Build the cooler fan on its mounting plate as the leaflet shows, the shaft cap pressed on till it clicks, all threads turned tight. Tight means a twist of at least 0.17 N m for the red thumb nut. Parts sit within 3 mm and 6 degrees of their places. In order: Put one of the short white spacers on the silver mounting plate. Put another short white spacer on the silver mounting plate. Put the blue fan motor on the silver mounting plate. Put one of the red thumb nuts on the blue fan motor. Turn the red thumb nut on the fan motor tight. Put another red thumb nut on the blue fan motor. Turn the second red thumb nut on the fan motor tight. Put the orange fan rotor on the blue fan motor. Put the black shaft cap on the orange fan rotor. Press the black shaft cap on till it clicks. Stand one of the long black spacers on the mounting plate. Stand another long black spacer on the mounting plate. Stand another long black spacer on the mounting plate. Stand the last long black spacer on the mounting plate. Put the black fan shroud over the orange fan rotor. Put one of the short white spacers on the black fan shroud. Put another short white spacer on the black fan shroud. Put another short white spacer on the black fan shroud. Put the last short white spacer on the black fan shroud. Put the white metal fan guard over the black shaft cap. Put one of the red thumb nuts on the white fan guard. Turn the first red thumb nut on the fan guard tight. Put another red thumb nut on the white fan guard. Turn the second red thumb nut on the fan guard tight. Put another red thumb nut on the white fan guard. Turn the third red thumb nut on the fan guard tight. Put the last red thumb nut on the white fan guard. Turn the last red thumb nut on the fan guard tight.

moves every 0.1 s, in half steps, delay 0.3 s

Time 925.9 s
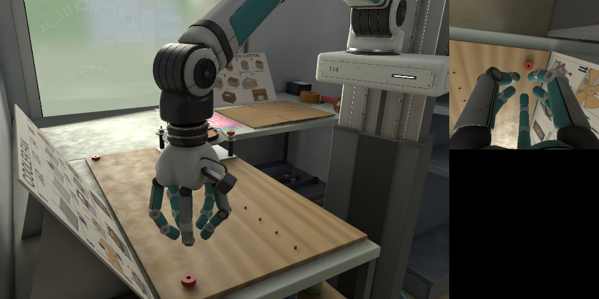C519 R487575375500600501404500528034t500475646i524492647m515520647r485521647l476492647e547468444

hold
R500498502
hold
hold
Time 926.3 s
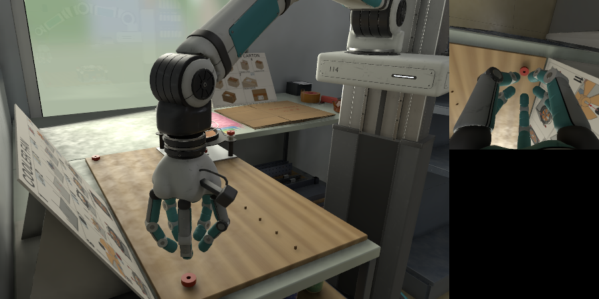C519 R487578374500600500404500528034t500475646i524492647m515520647r485521647l476492647e547469444

hold
hold
hold
R499496506
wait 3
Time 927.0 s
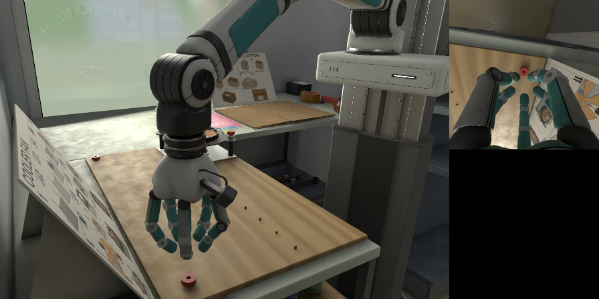C519 R487578374500600500404500528034t500475646i524492647m515520647r485521647l476492647e547470444

R499512504
R499526504
R499546504
R499556504
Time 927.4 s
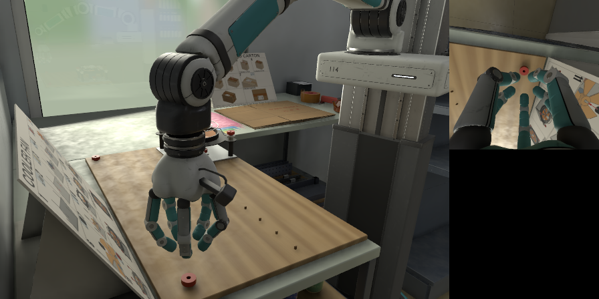C519 R487578374500600500404500528034t500475646i524492647m515520647r485521647l476492647e546470444

R501558506
R499544504
R500532502
R500522502
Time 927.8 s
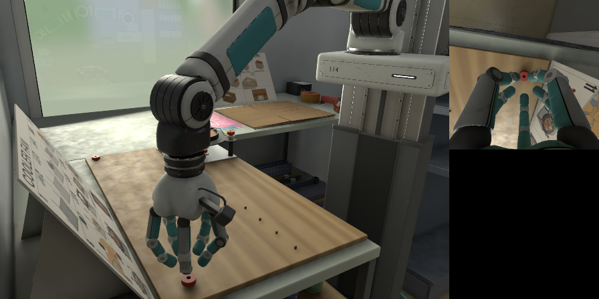C519 R487588375500600500404500528034t500475646i524492647m515520647r485521647l476492647e545478443

hold
R501502504
hold
Rt500501500i498501500m499499500r501498500l502500500
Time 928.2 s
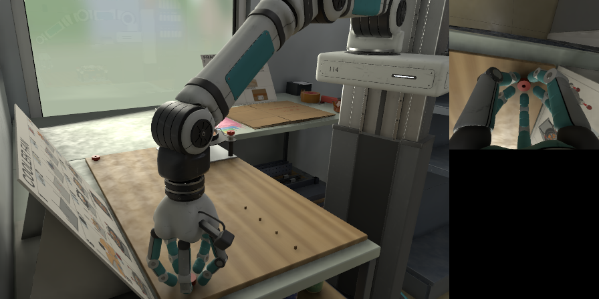C519 R486595375500600500404500528034t500475646i524492647m515520647r485521647l476492647e545483443

Rt500505500i495502500m497496500r503495500l505501500
Rt500508500i492503500m495493500r505492500l508503500
Rt500510500i495502500m497496500r504495499l505502500
Rt500505500i494502500m497495500r504494499l505502500
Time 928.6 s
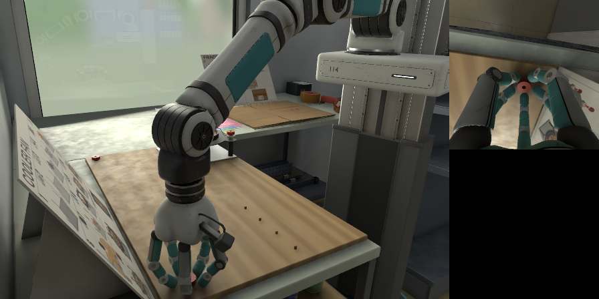C519 R486595375500600500404500528033t500475646i523492647m514520647r486520647l477492647e545483443

Rt500500499i497501499m499498499r502497499l502500499
Rt500503497i492502496m496494496r505493496l507502496
Rt500507496i488503493m493491494r507490493l511503494
Rt500509495i487504492m493490493r508489492l513504493
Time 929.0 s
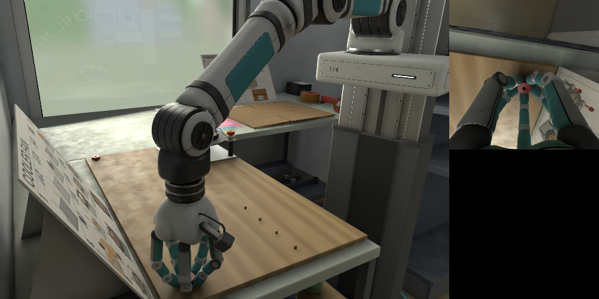C519 R486595375500600500404500528021t500483647i518495648m511515647r489516648l482495647e545483443

Rt500508496m493491494r508490493
hold
Ri488503493m493492495l512503494
hold
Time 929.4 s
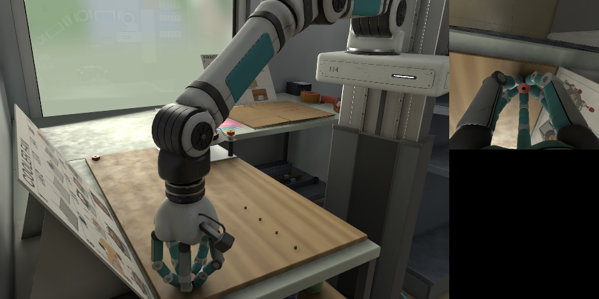C519 R487595375500600500404500528018t500483646i517495647m510513646r490514646l483495646e545483443

R499496504
R498490510
R497484522500498500500
R490480549500494500500
R483480578500492500500
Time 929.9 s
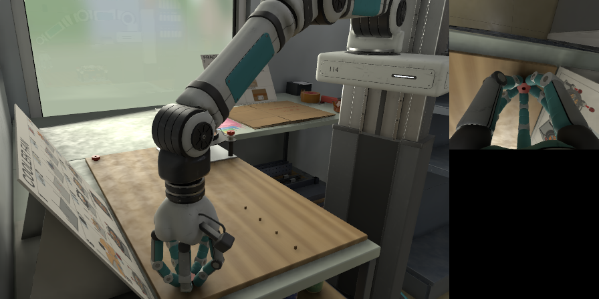C519 R486595375500600500404500528018t500483646i517495646m510514646r490514646l483495646e545482443

R479480596500490500500
R477480604500488500500
R477480606500488500500i487502494r508491494l512502494
R477478606500488500500
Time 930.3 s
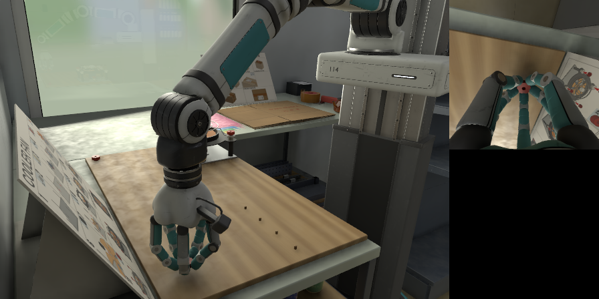C519 R484592387500600500403500523018t500483646i517495646m510514646r490514646l483495646e542469449

R477478606500488500500
R477480606500488500500
R479480608502488500500
R479480606502488498500
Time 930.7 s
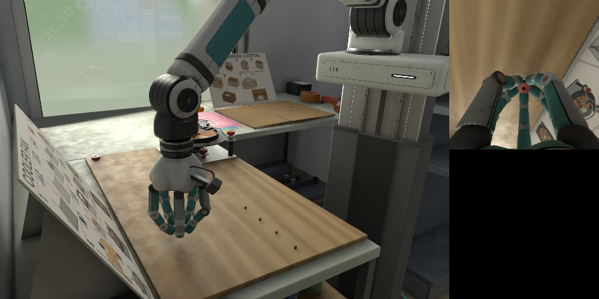C519 R478588409500600499401500514018t500483646i517494647m510514646r490514646l483495646e538456459

R477480606500488498500
R477480606500488500500
R477480606502490500500
R477480604502490500500t500508496i487503493m493493495l513501493
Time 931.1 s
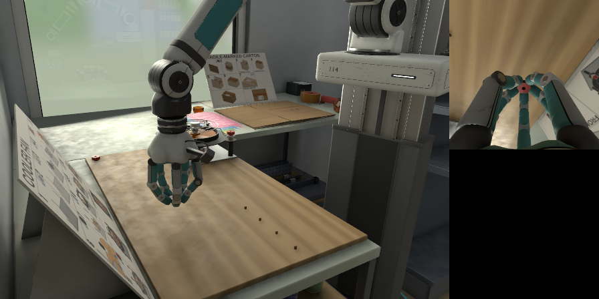C519 R473584431500600500400500505018t500483646i517494647m510514646r490514646l483495646e535448470

R477480604500488500500
R479480606500488500500
R479480606502488500500
R479480604502488500500
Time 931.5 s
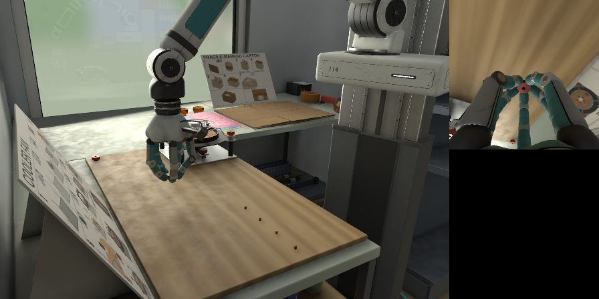C519 R468580454500600500400500497018t500483646i517494647m510514646r490514646l483494646e532442482

R477480604500488500500
R477480604500488500500
R477480604502490500500
R479480604502490500500
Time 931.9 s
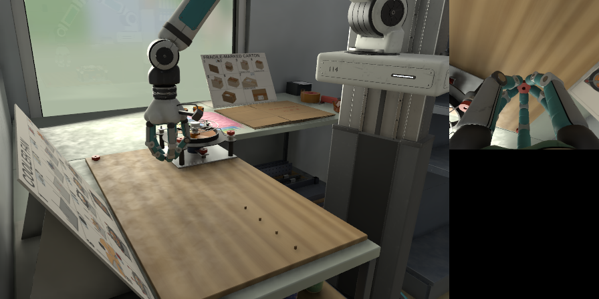C519 R463576473500600500401500489018t500483646i517494647m510514646r490514646l483494646e531439491

R479480604500488500500
R477480604500488500500
R479480604502488500500
R479480604502488500500
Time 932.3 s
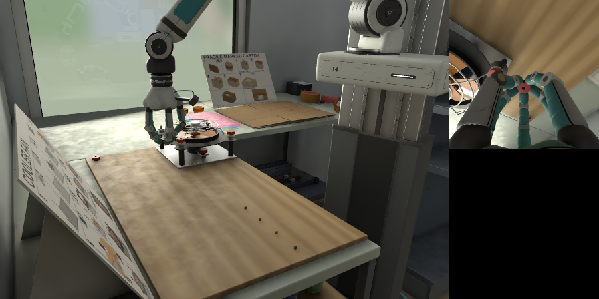C519 R458572498500600500402500480018t500483646i517494647m510514646r490514646l483494646e530438506

R479482604500488500500i486502493l512502494
R480484602500488500500
R481494592502490502500
R483504578502492502500
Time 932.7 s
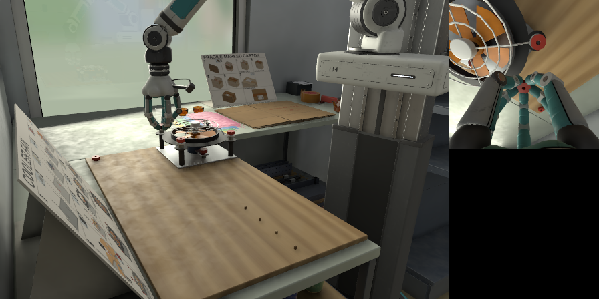C519 R453569518500600500404500472018t500483646i517494647m510514646r490514646l483494646e530439514

R492514547
R499518518500498500500
R502518502
R502514500
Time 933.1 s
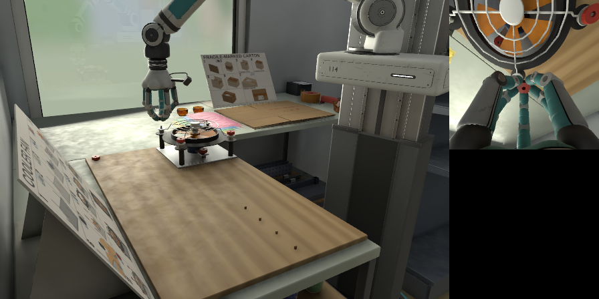C519 R448568539500600500407500464018t500483646i517494647m510514646r490514646l483494646e528444524

hold
Rr507492495
R502498498
hold
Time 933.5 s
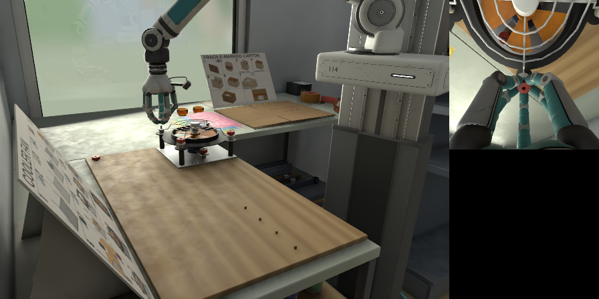C519 R448572540500600500407500464018t500483646i517494647m510514646r490514646l483494646e526446525

hold
hold
hold
hold
R504498499
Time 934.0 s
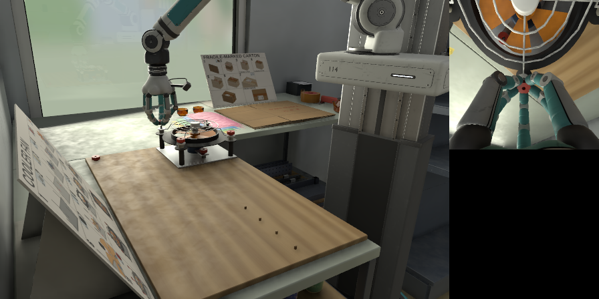C519 R448572540500600500407500464018t500483646i517494647m510514646r490514647l483494646e526446525

R505498497
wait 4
R504500501
Ri486502492m494493495l513502493
hold
R502498500
